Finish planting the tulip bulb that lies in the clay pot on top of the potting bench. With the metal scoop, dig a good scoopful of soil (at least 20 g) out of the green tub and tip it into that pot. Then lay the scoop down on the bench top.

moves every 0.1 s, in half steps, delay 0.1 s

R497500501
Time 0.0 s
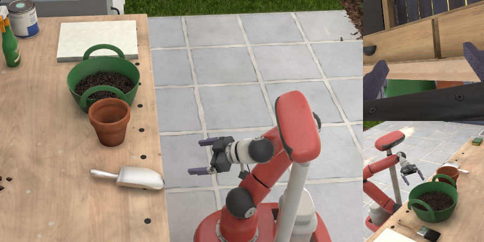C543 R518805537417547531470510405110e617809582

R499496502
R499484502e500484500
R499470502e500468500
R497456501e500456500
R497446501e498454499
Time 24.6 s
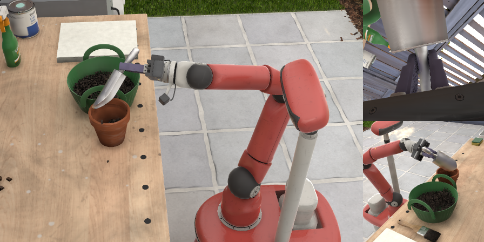C543 R461731557401498515491430429017e592767579

R497500501
R497500503
hold
hold
hold
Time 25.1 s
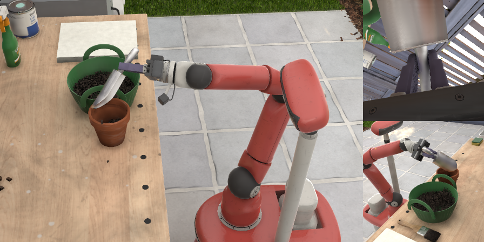C543 R460731558401498515490430429017e592767579

hold
hold
hold
hold
hold
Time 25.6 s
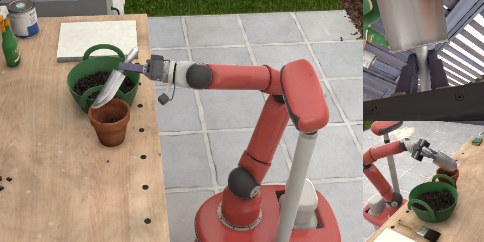C543 R460731558401498515490430429017e592767579

R502498505495506496500
R505494513486514492500
R510488522472522488500
R515486530461530483500
R518492523453534478500
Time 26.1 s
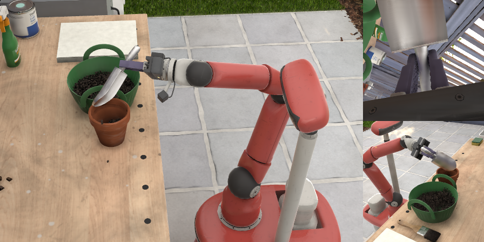C543 R462730560403505524481424437017e590766577

R518502508449536476500
R520514485449536476500
R519524467448534475500
R517532446445530476500
R515540435444528478500
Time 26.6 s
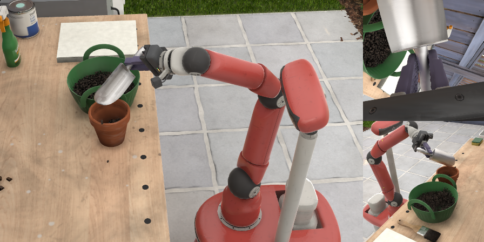C543 R467732559418540542451414485017e578761565

R515548419442528477500
R514554412440526477500
R512562401440522477500
R513570399440520477500
R512580396442516477500
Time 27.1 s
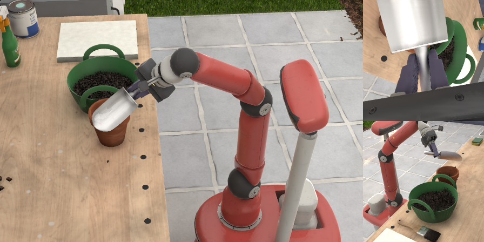C543 R470745538439574529437433538017e563759554

R509588397446514479500
R509590408456512481500
R508588421464508482500
R508582436471506487500
R507574449476504490500
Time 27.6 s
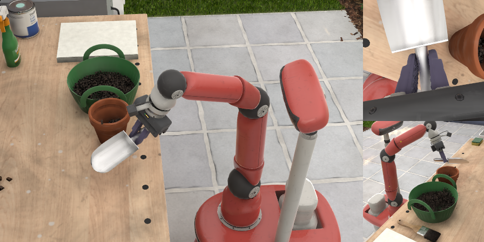C543 R473767513456590500434468567017e562759552

R505566463483504493500
R504558476489502495500
R502546490
R501536498
R501522503
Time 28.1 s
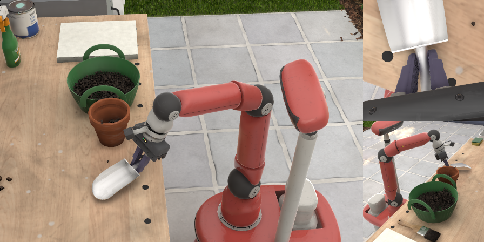C543 R474784504462592490434481573017e565759555

R501512503
hold
R502502501501500498500
R502502501
hold
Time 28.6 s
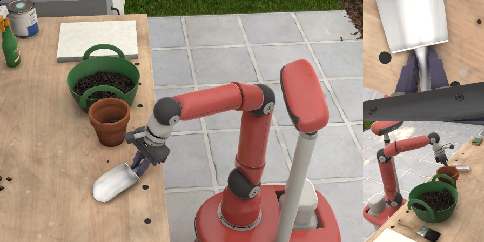C543 R474787504461592489434481573017e566759556

hold
hold
R501498503500500500500
hold
hold
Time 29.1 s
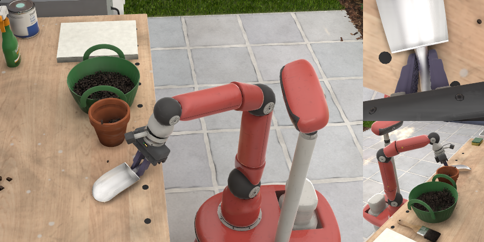C543 R474787504461592489434481573017e566759556

hold
R501498503500500500526
hold
hold
R500500500
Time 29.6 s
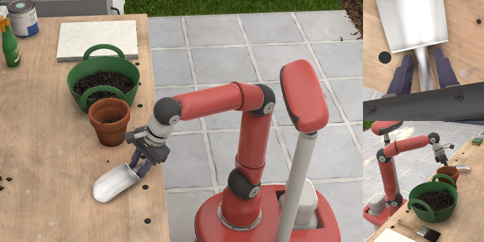C543 R474787504461592489434481573039e566759556

R502500501500500500511
R506490502
R513476506500500500520
R524460510
R536448513497500503523
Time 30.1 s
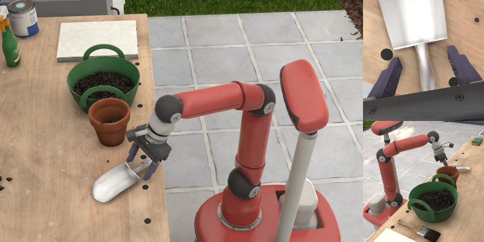C543 R475784504461592489434481573074e567759556

R546444520495500507500
R554448526494500508517
R555454528496500509500
R554460527496500509506
R543470521496500509500
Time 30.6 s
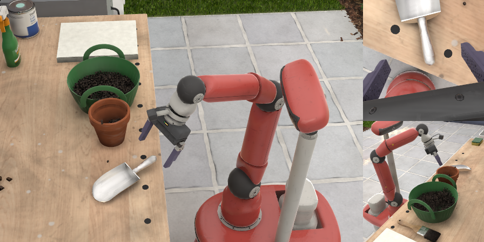C543 R488771510456589486435479574110e575760562

R530480515495500507500
R516490509
hold
hold
hold
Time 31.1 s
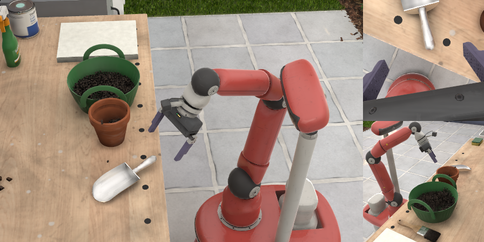C543 R493767512452586484436479574110e582762566

hold
hold
hold
hold
hold
hold
